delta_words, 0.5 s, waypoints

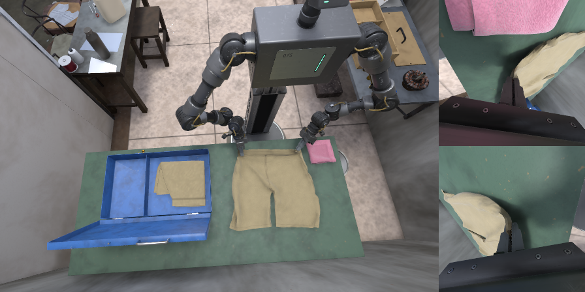R 99 1280 408, 18 81 -56, -5 57 82, 3. L 438 1267 434, -41 74 -54, 5 -57 -82, 2. Base. Camera 1333, -3 94 34, 100 3 0

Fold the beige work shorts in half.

R down 2 near 5 tipaway 0 close 3 L down 2 near 5 tipaway 0 close 2 B491500500
